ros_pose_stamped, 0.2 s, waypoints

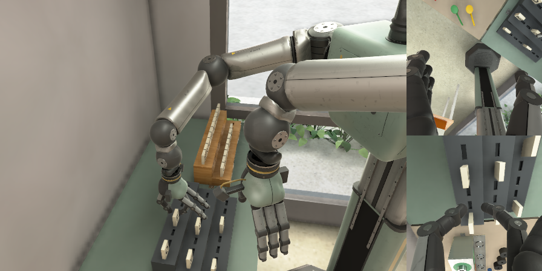R 590 -176 966, -1 -1 -100, -88 48 1, 21, tips 0 -20 145, 23 102 129, 0 18 146, -23 102 129. L 478 165 1250, 0 0 -100, 0 -100 0, 126, tips 0 76 145, 23 -74 147, 0 -74 147, -23 -74 147. Base. Camera 712 567 1796, -24 -78 -58, -95 31 -2
right_pose: {position: {x: 0.5900, y: -0.1758, z: 0.9656}, orientation: {x: 0.509, y: -0.861, z: 0.000, w: 0.007}}
right_gripper: {position: 0.0209}
right_thumb: {thumb_x: 0.0000, thumb_y: -0.0203, thumb_z: 0.1449}
right_index: {index_x: 0.0230, index_y: 0.1025, index_z: 0.1291}
right_middle: {middle_x: 0.0000, middle_y: 0.0183, middle_z: 0.1464}
right_ring: {ring_x: -0.0230, ring_y: 0.1021, ring_z: 0.1289}
left_pose: {position: {x: 0.4783, y: 0.1650, z: 1.2498}, orientation: {x: -1.000, y: 0.000, z: 0.001, w: 0.001}}
left_gripper: {position: 0.1261}
left_thumb: {thumb_x: 0.0000, thumb_y: 0.0757, thumb_z: 0.1449}
left_index: {index_x: 0.0230, index_y: -0.0741, index_z: 0.1465}
left_middle: {middle_x: 0.0000, middle_y: -0.0741, middle_z: 0.1465}
left_ring: {ring_x: -0.0230, ring_y: -0.0741, ring_z: 0.1465}
base: {forward: 0.0000, left: 0.0000, turn_left: 0.000}

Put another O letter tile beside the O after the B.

right_pose: {position: {x: 0.6238, y: -0.1335, z: 0.9637}, orientation: {x: 0.509, y: -0.861, z: 0.002, w: 0.005}}
right_gripper: {position: 0.0210}
right_thumb: {thumb_x: 0.0000, thumb_y: -0.0206, thumb_z: 0.1448}
right_index: {index_x: 0.0230, index_y: 0.1020, index_z: 0.1296}
right_middle: {middle_x: 0.0000, middle_y: 0.0180, middle_z: 0.1464}
right_ring: {ring_x: -0.0230, ring_y: 0.1017, ring_z: 0.1296}
left_pose: {position: {x: 0.4781, y: 0.1650, z: 1.2499}, orientation: {x: -1.000, y: 0.000, z: 0.000, w: 0.000}}
base: {forward: 0.0000, left: -0.0001, turn_left: 0.000}
